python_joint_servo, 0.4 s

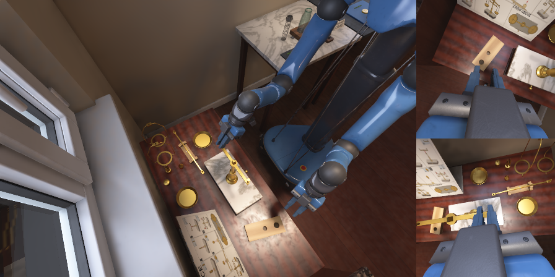R joints -23 48 78 -7 -92 15, 732 25 282, 56 9 -83, 10 -99 -4, 11. L joints 16 24 110 0 -104 0, 605 369 214, 48 15 -86, 28 -96 -1, 27. Torso joints 644. Base. Camera 908 381 1054, -16 -46 -88, -90 43 -6
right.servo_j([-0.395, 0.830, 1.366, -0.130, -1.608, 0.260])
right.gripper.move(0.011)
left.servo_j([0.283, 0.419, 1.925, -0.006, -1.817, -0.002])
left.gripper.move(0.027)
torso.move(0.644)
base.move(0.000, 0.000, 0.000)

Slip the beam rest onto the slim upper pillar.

right.servo_j([-0.395, 0.830, 1.365, -0.130, -1.607, 0.260])
right.gripper.move(0.036)
